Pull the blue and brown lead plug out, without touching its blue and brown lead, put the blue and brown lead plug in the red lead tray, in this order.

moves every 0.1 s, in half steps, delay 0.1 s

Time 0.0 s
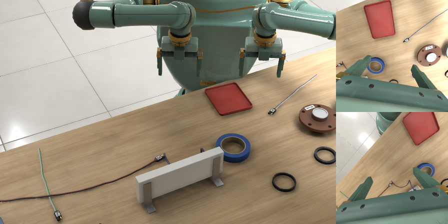C541 R516775610500600500600500495110e445726624 L580775610500600501600500495110e651736616

hold
B498497500
B495489500
R497498503 L497498503 B490479500
B485470500
B482463500
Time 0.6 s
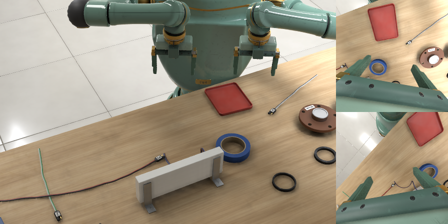C541 R510775613500600500600500495110e440726627 L574776614499600501600501495110e646736619

B480460500
B479459500
B480460500
B483465500
B486472500
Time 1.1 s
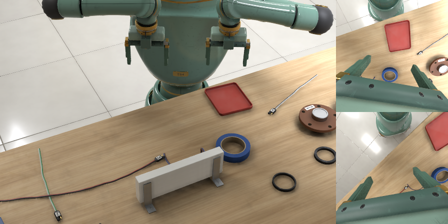C541 R488775626500600500600500495110e419726639 L553775626500600500600500495110e625736631

B490481500
B496491500
hold
hold
hold
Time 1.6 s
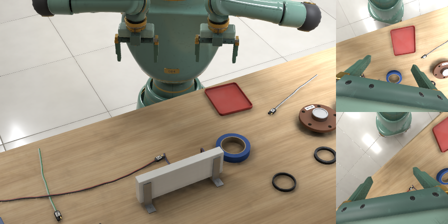C541 R482775629500600500600500495110e410726643 L546776630500600501600500495110e616736636

hold
L495504480494496500485
L488512453489490497471
L481520429482486495500
L477522411476482495485
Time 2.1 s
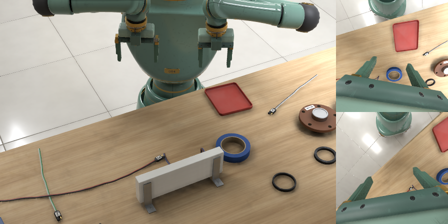C541 R482775629500600500600500495110e410726643 L544777623501600495600499500081e615735634

L475524402475480494500
L473524401473480495485
L475526399473478495500
L478526399473480495485
L479526401473480495500e454518475
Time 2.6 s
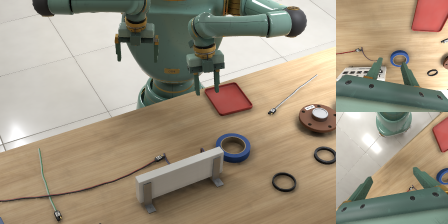C541 R482775629500600500600500495110e411726643 L538785595510596474598496520038e603736628

L480530402473480495500
L483534405472480494500
L486538408472480494500
L493538421475482497500e458520485
L501538438480486497500e466510491
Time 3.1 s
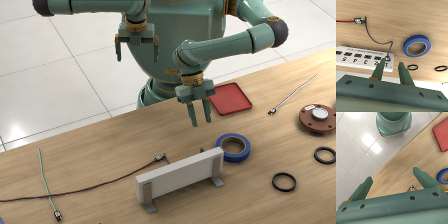C541 R482775629500600500600500495110e411726643 L533795569522586455592497540036e589741621

L505532456486492497500e476504495
L505524473492496500500e489506497
L503514489
hold
L500498500
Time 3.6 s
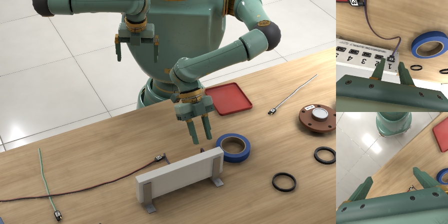C541 R482775629500600500600500495110e410726643 L534802560526582449589499545036e583743620

hold
L501502499
L506512492
L510524482
L513532476
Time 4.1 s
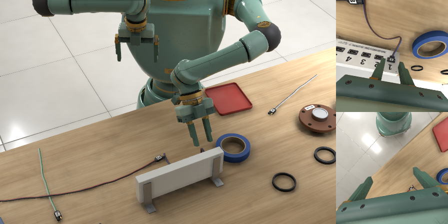C541 R482775629500600500600500495110e410726643 L535804559526582449589500545036e583744620

L513536476
L510528482
L506518489
L503510494e499496501
L501504499e499490501
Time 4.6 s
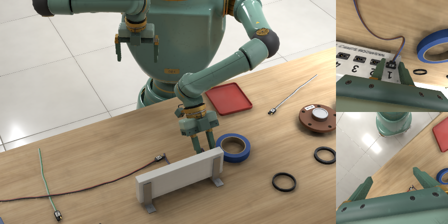C541 R482775629500600500600500495110e410726643 L537811553526582449589500545036e583750619

Le501496501
L501500501499500501500
hold
L499498501500500500464
L499498501
